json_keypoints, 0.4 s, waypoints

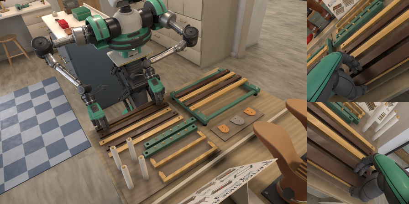R 409 -405 38, 2 0 -100, 100 -1 2, 36, tips 15 22 124, 24 73 126, 6 73 125, -10 40 66, -21 39 59. L 414 -67 39, 1 0 -100, -100 2 -1, 37, tips 15 -21 125, 24 -72 126, 6 -73 126, -10 -40 66, -21 -39 60. Base. Camera 1264 -509 839, -68 34 -65, 52 85 -11
{"right": {"points": [406.9, -404.7, 157.8, 381.0, -404.4, 37.3, 437.0, -404.8, 38.3], "thumb": [14.9, 21.5, 124.4], "index": [24.0, 72.6, 125.6], "middle": [6.3, 72.5, 125.4], "ring": [-9.8, 40.4, 65.9], "little": [-21.1, 39.0, 59.5]}, "left": {"points": [413.4, -66.4, 158.6, 385.7, -66.4, 38.5, 442.4, -67.6, 38.8], "thumb": [15.1, -20.7, 124.7], "index": [23.7, -72.3, 125.9], "middle": [6.4, -72.7, 125.7], "ring": [-10.0, -40.0, 66.2], "little": [-20.9, -38.7, 59.9]}, "base": [0.0, 0.0, 0.000]}

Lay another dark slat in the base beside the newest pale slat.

{"right": {"points": [406.6, -405.2, 152.1, 380.7, -405.0, 31.6, 436.9, -405.5, 32.7], "thumb": [14.8, 20.7, 124.4], "index": [23.9, 72.8, 125.6], "middle": [6.3, 72.6, 125.4], "ring": [-9.8, 40.4, 66.0], "little": [-20.9, 39.7, 58.7]}, "left": {"points": [413.0, -66.4, 152.8, 385.3, -66.6, 32.6, 442.1, -67.7, 33.0], "thumb": [15.2, -20.8, 124.7], "middle": [6.4, -73.0, 125.6], "little": [-20.6, -38.8, 60.1]}, "base": [0.0, 0.2, 0.000]}
